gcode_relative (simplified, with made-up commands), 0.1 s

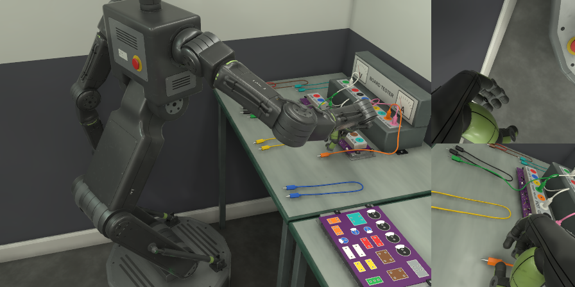R 394 -406 850, -18 17 -97, 68 73 0, 12, tips 18 28 106, 18 66 108, 7 44 75, -10 40 66, -21 39 60. L -161 303 439, -69 -32 -65, -40 -59 71, 36, tips 15 -21 124, 21 -72 126, 4 -73 125, -12 -73 122, -27 -75 109. Base. Camera -648 -1121 1668, 52 65 -55, 77 -63 -1

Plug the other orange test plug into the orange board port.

T1 G91 G1 X3.7 Y-3.7 Z-6.1 A0.5 B0.8 C0.0 S11.8
T2 G91 G1 X0.0 Y0.0 Z0.0 A0.0 B0.0 C0.0 S36.6
